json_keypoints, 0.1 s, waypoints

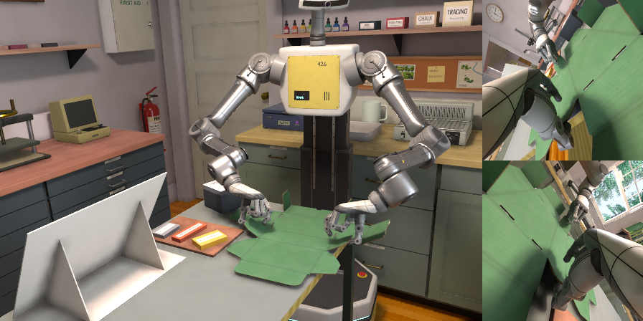R 676 -35 27, 38 24 -89, 3 96 27, 27, tips 15 20 122, 17 81 123, 7 47 80, -11 44 72. L 685 238 27, 36 -26 -90, 4 96 -26, 28, tips 15 -20 122, 17 -81 124, 7 -47 80, -11 -43 72. Base. Camera 1818 476 637, -86 -42 -30, -42 91 -5
{"right": {"points": [630.0, -63.0, 134.7, 674.9, -57.7, 21.0, 676.3, -11.9, 33.6], "thumb": [14.8, 20.4, 121.9], "index": [16.6, 80.8, 123.4], "middle": [6.5, 47.3, 80.1], "ring": [-11.1, 43.7, 71.6]}, "left": {"points": [641.7, 268.5, 134.8, 685.6, 260.8, 20.8, 683.9, 214.5, 33.4], "thumb": [14.7, -20.0, 122.0], "index": [16.9, -81.4, 123.5], "middle": [6.5, -46.9, 80.0], "ring": [-11.1, -43.3, 71.6]}, "base": [0.0, 0.0, 0.000]}

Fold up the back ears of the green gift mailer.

{"right": {"points": [630.1, -53.0, 154.7, 676.3, -41.5, 42.1, 677.9, 2.7, 56.9], "thumb": [14.5, 20.7, 121.9], "index": [16.6, 80.9, 123.4], "middle": [6.5, 46.4, 80.2], "ring": [-11.1, 43.6, 72.0]}, "left": {"points": [640.9, 259.1, 154.4, 686.2, 245.2, 41.6, 684.7, 199.8, 56.8], "thumb": [14.7, -20.8, 121.8], "index": [16.9, -81.5, 123.6], "middle": [6.5, -46.8, 80.7], "ring": [-11.2, -43.2, 71.6]}, "base": [-0.2, -0.5, 0.000]}
